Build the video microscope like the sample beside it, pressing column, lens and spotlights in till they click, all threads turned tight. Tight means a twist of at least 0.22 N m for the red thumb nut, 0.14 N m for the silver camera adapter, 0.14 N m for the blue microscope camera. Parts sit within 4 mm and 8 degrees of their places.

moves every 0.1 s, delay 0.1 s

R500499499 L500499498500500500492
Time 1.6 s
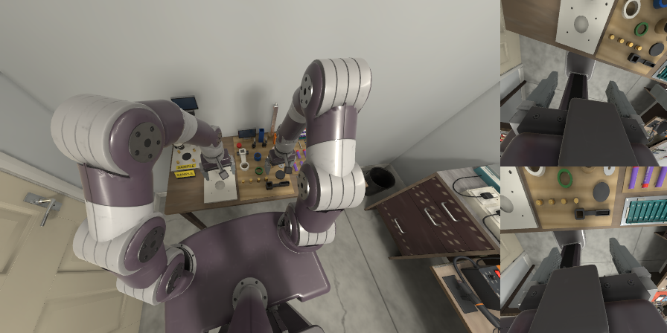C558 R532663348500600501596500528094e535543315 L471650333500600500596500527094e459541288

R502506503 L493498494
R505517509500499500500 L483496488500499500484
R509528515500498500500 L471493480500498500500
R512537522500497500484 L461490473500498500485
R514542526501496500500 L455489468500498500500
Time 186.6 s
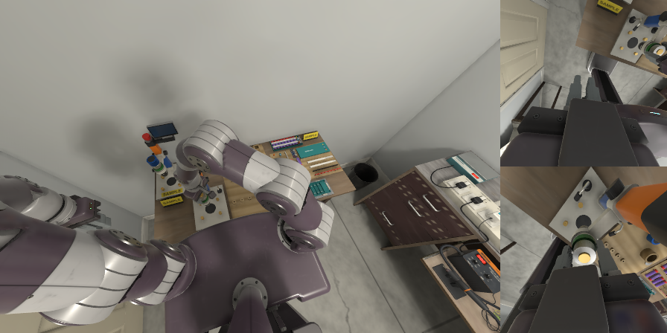C558 R446683322498600501524499597048e483567304 L393631279500600500591500541013e442530255

R501499500500446499500
R501499500500446500500
R501499500501446500500
R502499499501446500500
R501499499501446499500
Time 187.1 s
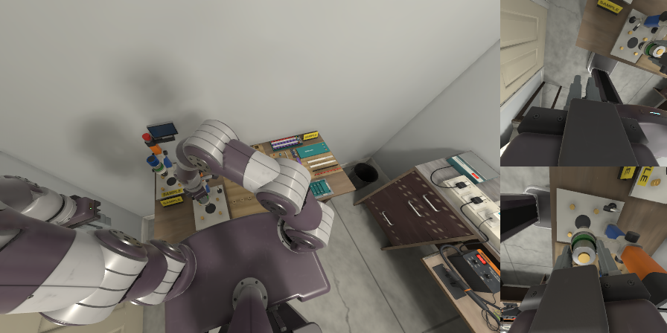C558 R446683322498600501432498574048e483567304 L393631279500600500591500541013e442530255

R501499500501446499500
R501500500501445499500
R502500500500448500500
R501499499500466500500
R501499499500486500500
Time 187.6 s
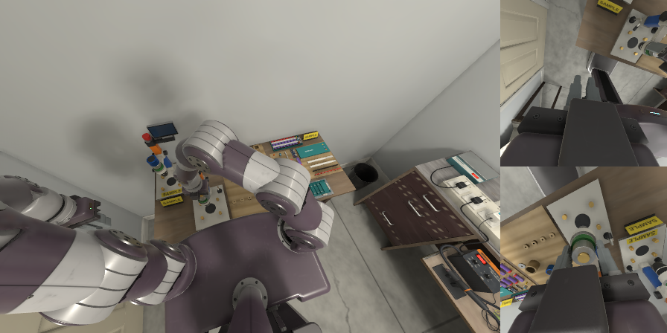C558 R446683322498600501401499485048e483567304 L393631279500600500591500541013e442530255

hold
R502499500500500500460
R502499500500501500460
R501499500500501500460
R501500499500500500490
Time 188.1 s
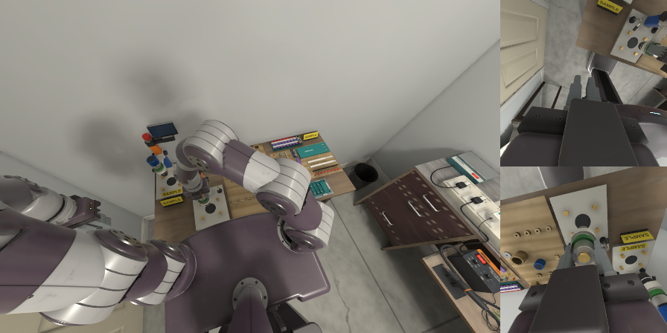C558 R446682322498600501404499473039e483567304 L393631279500600500591500541013e442530255

R501500499500502500490
R501500500500520501490
R501500500500542501500
R501499500500553501500
R501499500499555501500
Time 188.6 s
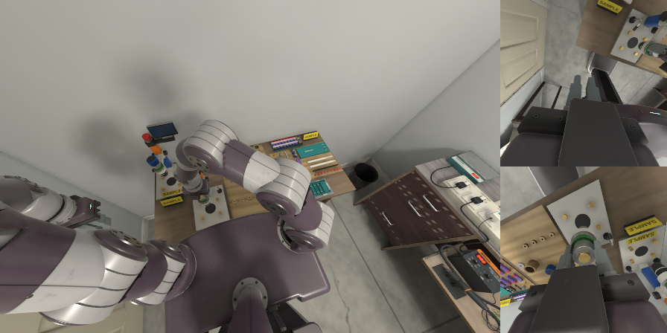C558 R446683322498600502400498502039e483567304 L393631279500600500591500541013e442530255

R501499499499555501500
R501500499499555500500
R501500499499555500500
R501500499499556500500
R502500499499556500500
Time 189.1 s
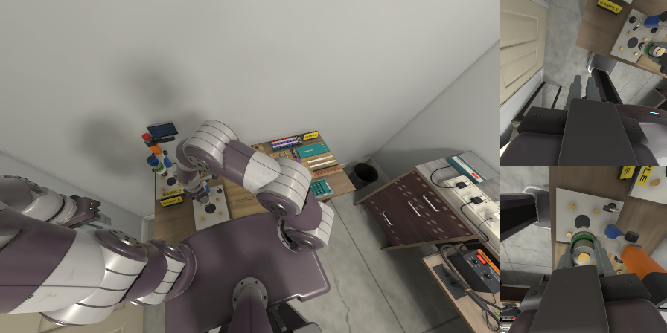C558 R446683322498600502448497585039e483567304 L393631279500600500591500541013e442530255

R502500499498555501500
R502500499498555501500
R501500499498556501500
R501500499498556501500
R501500498498555501500
